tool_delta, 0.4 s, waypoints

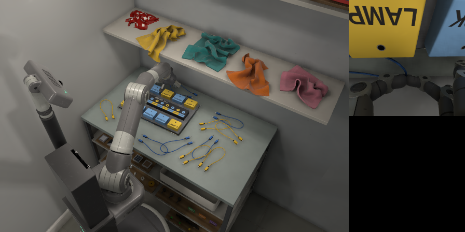R -14 1348 1510, 19 84 51, -87 -10 49, 0, tips 0 -12 158, 30 104 173, 0 6 161, -30 95 176. Base. Camera 1381, 0 74 67, 100 0 0

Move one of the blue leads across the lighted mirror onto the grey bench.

R509440429504480497501t500504498i500504498m500493496r500500500 B500500500
